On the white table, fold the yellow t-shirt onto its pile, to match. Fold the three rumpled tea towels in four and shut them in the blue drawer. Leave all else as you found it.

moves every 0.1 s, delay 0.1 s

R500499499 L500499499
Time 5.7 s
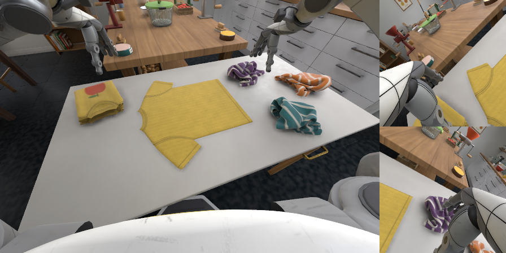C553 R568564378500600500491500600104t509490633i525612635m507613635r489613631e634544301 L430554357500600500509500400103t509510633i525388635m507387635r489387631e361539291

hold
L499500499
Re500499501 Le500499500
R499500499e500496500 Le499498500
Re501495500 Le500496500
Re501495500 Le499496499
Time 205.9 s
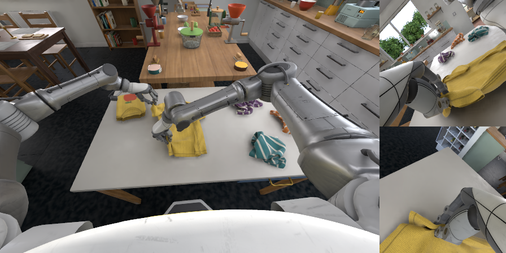C553 R469643332523597504405523481000t517539635i526552635m506554636r489551632e566563340 L445628386532594508408533478000t518453632i526439635m506440635r489445632e372571300

R494506497502499493500t503522492 L489516496501500494500t501488495
R496504498502499495500t503522492 L493511497501500496500t501488495
R498501498501500498500t503522492 L497506498t501488495
Rt503522492 Lt501489495
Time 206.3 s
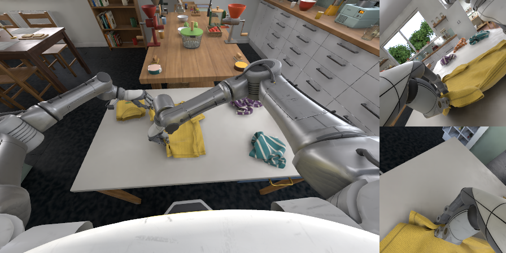C553 R466646331534594507408535481000t517539635i526552635m506554636r489551632e556562341 L439636384541590510412543479000t518453632i526438635m506440635r489445632e371580296

Rt503522492 Lt501489495
Rt503522492 Lt501489495
Rt503522492 Lt501488496
Rt503522492 Lt501488496
R502500499t503522492 L502498499t501488496
Rt503522492 Lt501489495
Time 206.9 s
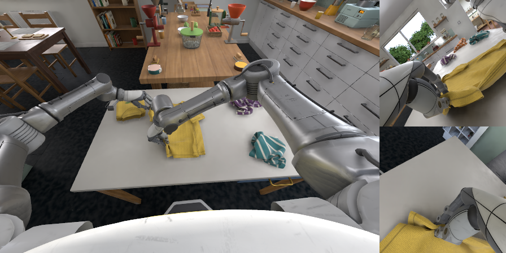C553 R466645331534594507408534482000t517539635i526552635m506554636r489551632e556562341 L439636384541591510412542479000t518453632i526438635m506440635r489445632e371580296

R502499499t503522492 Lt500489495
Rt503522492 Lt500489495
Rt503522492 Lt501489495
Rt503522492 Lt501489496
Rt503522492 Lt501489496
Rt503522492 Lt501488496
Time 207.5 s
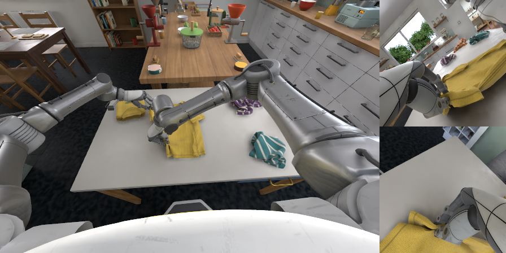C553 R466646331534594507408534482000t517539635i526552635m506554636r489551632e556562341 L439636384541591510412542479000t518453632i526438635m506440635r489445632e371580296

R501501499t503522492 L501501499t501488495
R500502499t503522492 L501504499t501489495
R499503499t503522492 L500506499t500489495
R499504499t503522492 L500508499t500489495
R499504498t503522492 L500508499t500489496
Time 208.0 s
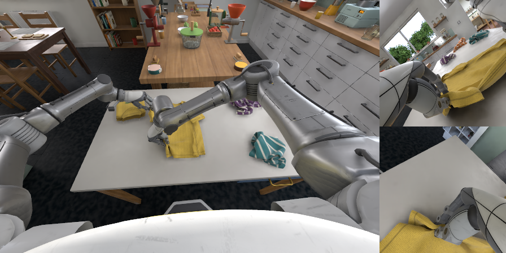C553 R466647331534594507408534482000t517539635i526552635m506554636r489551632e555563340 L439638384541591510412542479000t518453632i526438635m506440635r489445632e372582296

R500504498t503522492 L500508499t501489496
R500503498t503522492 L500507499t501489496
R500503499t503522492 L500506499t501489495
R500502499t503522492 L500504500t501489495
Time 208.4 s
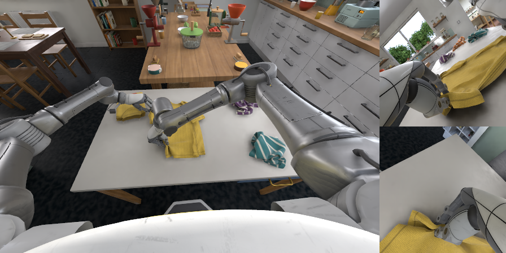C553 R465649331534594507408534482000t517539635i526552635m506554636r489551632e555565340 L439642384541591510412542479000t518453632i526438635m506440635r489445632e373584296

R500501499t503522492 L500503499t501489495
Rt503522492 L501501499t501489496
Rt503522492 Lt501488496
Rt503522492 Lt501488496
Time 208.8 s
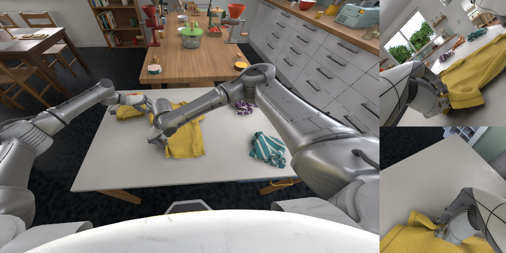C553 R465649331534594507408534482000t517539635i526552635m506554636r489551632e554565340 L439644385541591510412542479000t518453632i526438635m506440635r489445632e374585297

Rt503522492 Lt501489495
Rt502521492i496490496m500494497r500501500 Lt500489495
Rt501512495i498499499m500501499r500507500 Lt500489495
Rt499499498i500512502m501512500r500519502 Lt500489496
Rt499492499i501520502m500519501r500519500 Lt500489496
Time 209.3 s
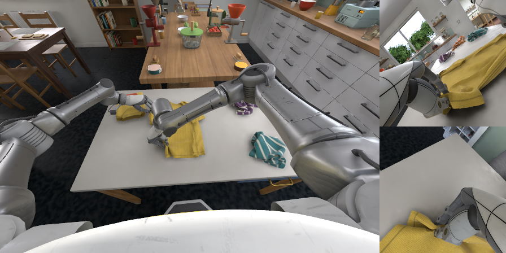C553 R465649331534594507408534482000t517538634i525553635m506557635r489559632e554565340 L439644385541591510412542479000t518453632i526438635m506440635r489445632e374585297

Rt498490500i501520501m500515500 Lt501489495
Ri499515499 Lt501489495
Rt499497500i499505498r500502499 Lt501489495
Lt501489496
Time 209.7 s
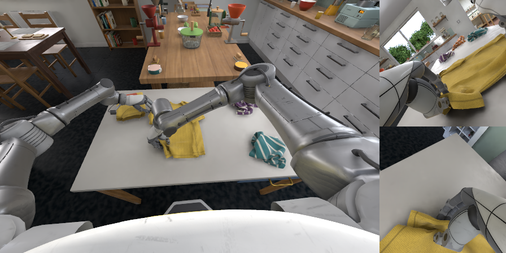C553 R465649331534594507408534482027t515529634i525573636m506572635r489571632e554565340 L439644385541591510412542479000t518453632i526438635m506440635r489445632e374585297

Lt501488496
Ri500499500 Lt501488496
R500499499 Lt501489495
Lt500489495
R500499499 Lt500489495
R500500499 Lt500489496
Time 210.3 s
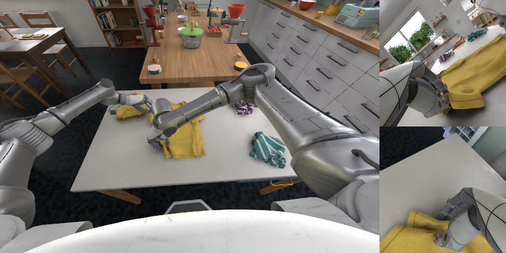C553 R465649331534594507408534482026t515529634i525571635m506572635r489572631e554565340 L439644385541591510412542479000t518453632i526438635m506440635r489445632e374585297

Lt500489496
R500499499 Lt501489495
Lt501489495
Lt501489495
Lt501489496
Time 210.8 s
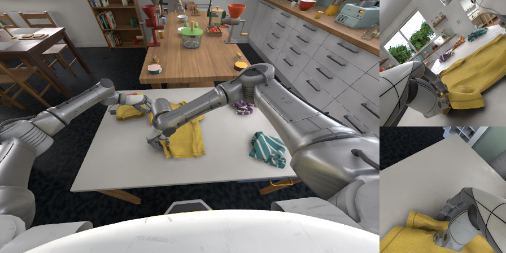C553 R464650331534594507408534482026t515529634i525571635m506572635r489572631e553565340 L439644385541591510412542479000t518453632i526438635m506440635r489445632e374585297

Lt501488496
Lt501488496
Lt501489495
R500495499500500501500t499497500i500504500m500504500r500504500 Lt500489495
R499486499499501504500t499494500i500506500m500506500r500506500 Lt500489495
R499477500499502508500 Lt500489496
R500472501498503510500 Lt500489496
R503473503498505510500t500499500 Lt501489495
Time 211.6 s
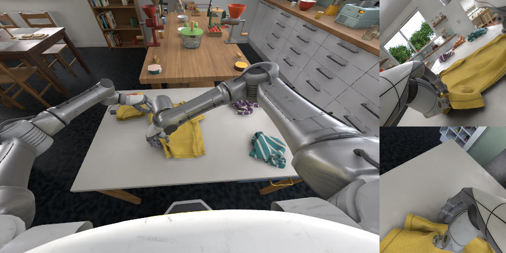C553 R463643331526596505405527483037t514524634i525577635m506577635r489578631e560563340 L439644385541591510412542479000t518453632i526438635m506440635r489445632e374585297

R508478506499510509500 Lt501489495
R515483510500513507500e530500497 Lt501489495
R523486514500515506500e535500495 Lt501489496
R529487518501515506500 Lt501488496
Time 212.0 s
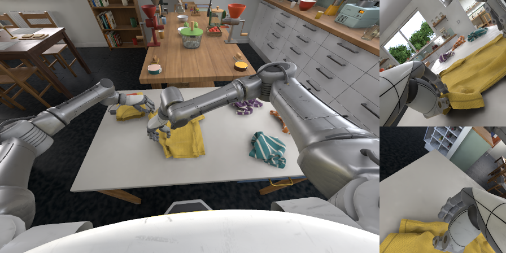C553 R466635334516599502401516495038t514524634i525577635m506578635r489578631e569563340 L438643385541591510412542479000t518453632i526438635m506440635r489445632e373585297

R534489522501515506500 Lt501488496
R536491524500514506500 Lt501489495
R536492525500514506500 Lt500489495
R535495524501515505500 Lt500489495
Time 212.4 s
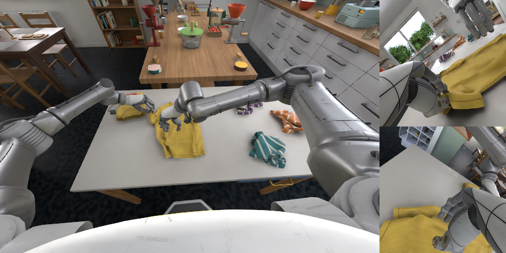C553 R480629345506600500402506520038t514524634i525577635m506578635r489578631e592564333 L438643385541591510412542479000t518453632i526438635m506440635r489445632e373584297

R532497522501515504500 Lt500489496
R528499521500515503500 Lt500489496
R525500521500515502500 Lt501489495
R524502521500516500500 Lt501489495
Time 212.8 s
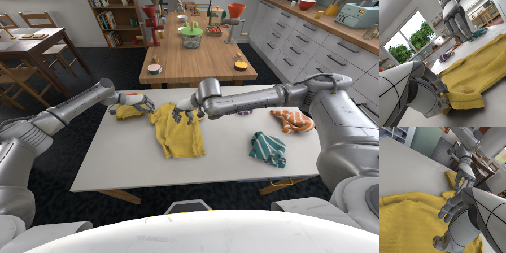C553 R493628355499600499409500541038t514524634i525577635m506578635r489578631e604567327 L438643385541591510412542479000t518453632i526438635m506440635r489445632e373585297

R524502520500516499500 Lt501489495
R523503520501515499500 Lt501489496
R522504521501515500500e507505494 Lt501488496
R522506521501516500500e507505494 Lt501488496
